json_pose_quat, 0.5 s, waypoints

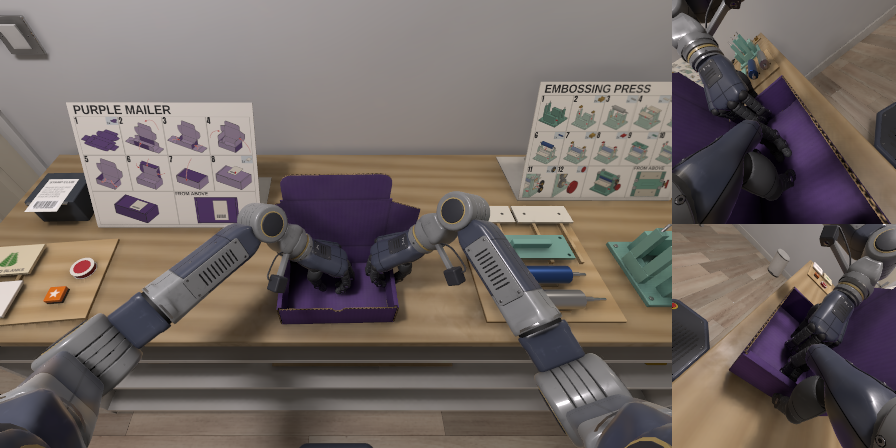R 473 -109 33, 5 -4 -100, -1 100 -4, 7, tips 16 32 123, 22 54 122, 6 54 123, -10 43 53, -22 42 51. L 465 13 17, 1 0 -100, -4 100 0, 18, tips 15 -32 123, 23 -65 125, 6 -65 125, -10 -41 65, -22 -40 58. Base. Head 0 50. Camera 103 1 658, 65 0 -76, 0 -100 0
{"right": {"position": [0.473, -0.109, 0.033], "rotation": [0.023, -0.006, 1.000, -0.019], "gripper": 0.007, "thumb": [0.016, 0.032, 0.123], "index": [0.022, 0.054, 0.122], "middle": [0.006, 0.054, 0.123], "ring": [-0.010, 0.043, 0.053], "little": [-0.022, 0.042, 0.051]}, "left": {"position": [0.465, 0.013, 0.017], "rotation": [0.003, -0.020, 1.000, -0.002], "gripper": 0.018, "thumb": [0.015, -0.032, 0.123], "index": [0.023, -0.065, 0.125], "middle": [0.006, -0.065, 0.125], "ring": [-0.010, -0.041, 0.065], "little": [-0.022, -0.040, 0.058]}, "base": [0.000, 0.000, 0.000], "head": [0.000, 0.871]}

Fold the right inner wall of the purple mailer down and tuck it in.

{"right": {"position": [0.472, -0.110, 0.014], "rotation": [0.001, -0.001, 1.000, -0.010], "gripper": 0.000, "thumb": [0.017, 0.044, 0.120], "index": [0.023, 0.056, 0.123], "middle": [0.006, 0.055, 0.123], "ring": [-0.011, 0.043, 0.056]}, "left": {"position": [0.465, 0.015, 0.005], "rotation": [-0.002, -0.019, 1.000, 0.003], "gripper": 0.024, "thumb": [0.015, -0.028, 0.124], "index": [0.023, -0.068, 0.126], "middle": [0.006, -0.066, 0.126], "little": [-0.021, -0.040, 0.058]}, "base": [0.000, 0.000, -0.001]}
